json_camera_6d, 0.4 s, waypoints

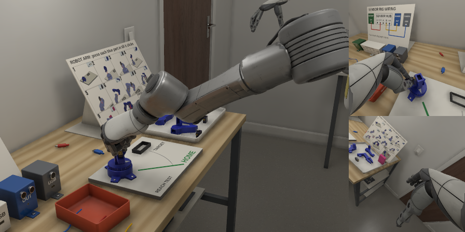R 399 -370 1617, 0 93 36, -98 -8 19, 104, tips 9 -10 133, 25 112 135, 6 113 135, -11 113 131. L -142 84 988, -7 64 77, 95 -19 23, 0, tips 17 -40 134, 18 -61 135, 7 -48 68, -11 -47 60. Camera 545, 0 -93 -36
{"right": {"position": [0.399, -0.370, 1.617], "rotation": [-0.210, 0.356, -0.911, -0.978, -0.078, 0.195], "gripper": 0.104, "thumb": [0.009, -0.010, 0.133], "index": [0.025, 0.112, 0.135], "middle": [0.006, 0.113, 0.135], "ring": [-0.011, 0.113, 0.131]}, "left": {"position": [-0.142, 0.084, 0.988], "rotation": [-0.292, -0.749, 0.595, 0.954, -0.186, 0.234], "gripper": 0.000, "thumb": [0.017, -0.040, 0.134], "index": [0.018, -0.061, 0.135], "middle": [0.007, -0.048, 0.068], "ring": [-0.011, -0.047, 0.060]}}

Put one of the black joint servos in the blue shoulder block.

{"right": {"position": [0.399, -0.370, 1.617], "rotation": [-0.210, 0.355, -0.911, -0.978, -0.079, 0.194], "gripper": 0.104, "thumb": [0.009, -0.010, 0.133], "index": [0.025, 0.112, 0.135], "middle": [0.007, 0.113, 0.135], "ring": [-0.011, 0.113, 0.131]}, "left": {"position": [-0.143, 0.087, 0.990], "rotation": [-0.345, -0.757, 0.554, 0.938, -0.289, 0.190], "gripper": 0.000, "thumb": [0.022, -0.077, 0.115], "index": [0.026, -0.022, 0.111], "middle": [0.007, -0.048, 0.068], "ring": [-0.011, -0.046, 0.060]}}
